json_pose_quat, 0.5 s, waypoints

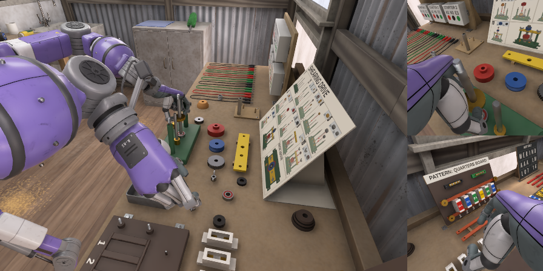R 603 -156 239, 54 18 -82, 31 -95 0, 25, tips 16 19 106, 16 74 108, 6 44 74, -10 40 66. L 567 294 100, 23 -26 -94, -74 -67 0, 21, tips 17 -22 107, 17 -71 108, 6 -45 63, -10 -43 56. Base. Camera 606 -421 529, 5 82 -58, 100 -6 0
{"right": {"position": [0.603, -0.156, 0.239], "rotation": [0.047, -0.943, -0.152, -0.293], "gripper": 0.025, "thumb": [0.016, 0.019, 0.106], "index": [0.016, 0.074, 0.108], "middle": [0.006, 0.044, 0.074], "ring": [-0.010, 0.040, 0.066]}, "left": {"position": [0.567, 0.294, 0.100], "rotation": [0.072, 0.899, -0.402, 0.158], "gripper": 0.021, "thumb": [0.017, -0.022, 0.107], "index": [0.017, -0.071, 0.108], "middle": [0.006, -0.045, 0.063], "ring": [-0.010, -0.043, 0.056]}, "base": [0.000, 0.000, 0.000]}

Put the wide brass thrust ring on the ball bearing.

{"right": {"position": [0.602, -0.156, 0.238], "rotation": [0.046, -0.943, -0.151, -0.294], "thumb": [0.016, 0.018, 0.106], "index": [0.017, 0.073, 0.108]}, "left": {"position": [0.567, 0.294, 0.038], "rotation": [0.071, 0.899, -0.402, 0.157], "gripper": 0.006, "thumb": [0.017, -0.028, 0.104], "index": [0.018, -0.063, 0.106]}}
